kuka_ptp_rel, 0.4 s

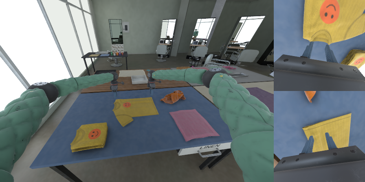R joints 93 32 -111 67 -74 83 -58, 939 -266 906, -21 -1 -98, -98 -1 21, 40. L joints 87 23 -99 65 99 -88 -48, 937 113 906, -22 1 -98, -98 0 22, 40. Torso joints 700. Base. Head -7 33. Camera 159 -12 1478, 83 -10 -56, -12 -99 0

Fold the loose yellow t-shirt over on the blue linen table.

R: PTP_REL {A1 3.14, A2 8.86, A3 -2.18, A4 19.78, A5 -8.59, A6 -9.04, A7 11.63}
L: PTP_REL {A1 2.04, A2 8.06, A3 -2.61, A4 19.94, A5 -6.77, A6 8.31, A7 12.04}
SET_torso({t1 -4.4})
